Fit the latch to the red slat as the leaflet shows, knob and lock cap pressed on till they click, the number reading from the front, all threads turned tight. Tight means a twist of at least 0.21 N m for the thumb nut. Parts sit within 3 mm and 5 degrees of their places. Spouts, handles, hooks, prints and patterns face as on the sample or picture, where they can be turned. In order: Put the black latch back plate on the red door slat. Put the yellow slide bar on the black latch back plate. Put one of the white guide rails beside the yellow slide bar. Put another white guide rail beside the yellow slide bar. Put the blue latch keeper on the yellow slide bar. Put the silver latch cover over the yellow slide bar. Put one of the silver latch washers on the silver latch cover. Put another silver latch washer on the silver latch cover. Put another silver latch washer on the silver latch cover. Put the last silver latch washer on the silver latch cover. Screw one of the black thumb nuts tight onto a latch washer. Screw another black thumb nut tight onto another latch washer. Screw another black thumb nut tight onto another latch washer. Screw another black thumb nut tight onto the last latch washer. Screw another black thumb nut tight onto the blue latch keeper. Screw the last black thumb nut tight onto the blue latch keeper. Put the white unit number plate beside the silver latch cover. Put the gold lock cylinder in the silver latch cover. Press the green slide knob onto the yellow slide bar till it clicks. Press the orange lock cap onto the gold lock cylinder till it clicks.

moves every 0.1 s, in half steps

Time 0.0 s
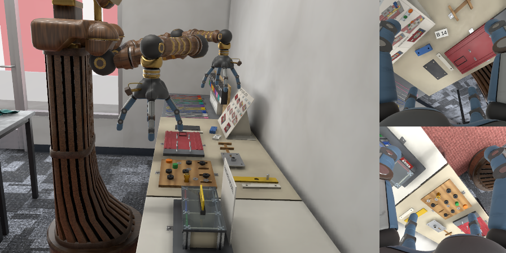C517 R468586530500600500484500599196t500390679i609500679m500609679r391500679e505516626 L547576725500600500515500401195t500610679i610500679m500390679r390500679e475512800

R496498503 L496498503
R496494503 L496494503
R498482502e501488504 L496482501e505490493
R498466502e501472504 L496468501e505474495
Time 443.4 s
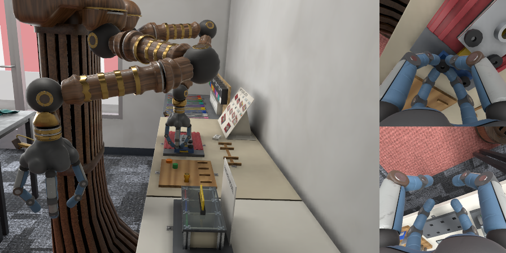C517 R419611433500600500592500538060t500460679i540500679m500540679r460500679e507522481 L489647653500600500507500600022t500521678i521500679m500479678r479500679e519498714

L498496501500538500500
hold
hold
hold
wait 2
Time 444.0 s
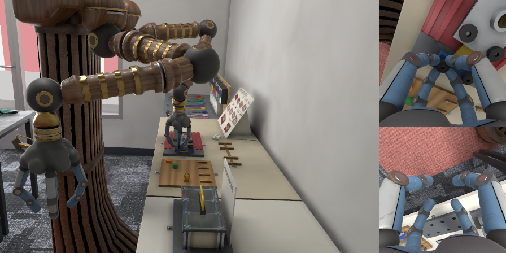C517 R419611433500600500592500538060t500460679i540500679m500540679r460500679e507522481 L489647653500600500517500599022t500521678i521500679m500479678r479500679e520498714

L498494501
hold
L498494501
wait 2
L498492501500498500500t500493496i488500494m499510495r512501494
L498492501500496500500t500499500i499500500m500501500r501500500
L498492501500494498500t500501500i501500500m500499500r499500500
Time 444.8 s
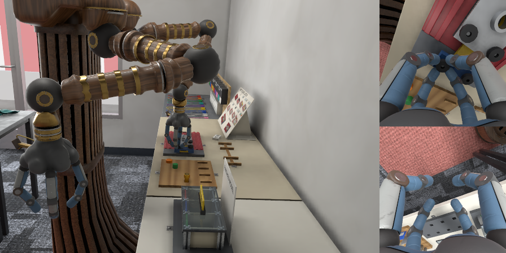C517 R419611433500600500592500538060t500460679i540500679m500540679r460500679e507522481 L489646653500600500515500599025t500522679i522501680m501477679r478500680e519498714

L498492501500490498500t500501499i501500499m500499499r499500499
L498496501500478500500t500502499i501500499m500498499r498500499
L497500503500462500500t500502500i502500500m500497500r498500500
L499500504500434500500t500505500i506500500m500495500r494500500
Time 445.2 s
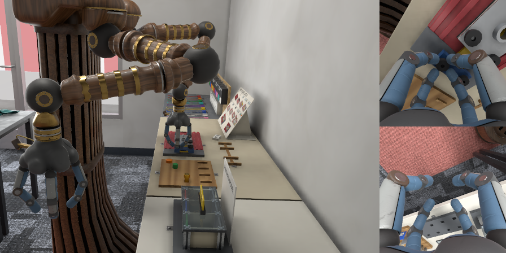C517 R419611433500600500592500538060t500460679i540500679m500540679r460500679e507522481 L489645653500600501491499600030t500525678i524501679m501475678r476500679e518500718

L498500501498408500500m500496501r495500500e465566582
L498500501498396500500i504499500
L497500503500396500500
L498500501500396498500t500500501
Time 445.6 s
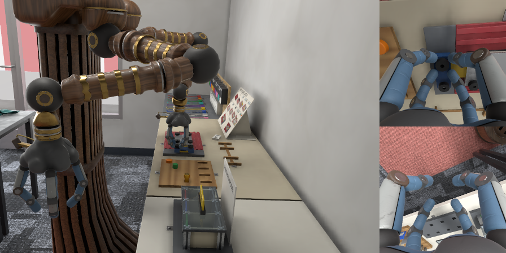C517 R419611433500600500592500538060t500460679i540500679m500540679r460500679e507522481 L489645653499600500423499564037t500528678i529500679m501472679r471500679e510515735

L498500500500394498500
L498500500500394498500m499499500e444588558
L498500501500396498500
L497500503499396498500
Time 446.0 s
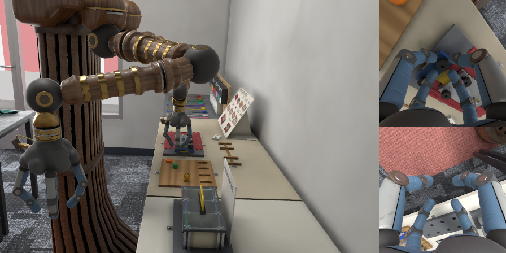C517 R419611433500600500592500538060t500460679i540500679m500540679r460500679e507522481 L489645653500600500401500489037t500528679i529500679m500471679r471500679e498533747

L498500501499396498500e437584536
L498500501500396500500
L498500501500396500500e433588520
L498500501500394498500
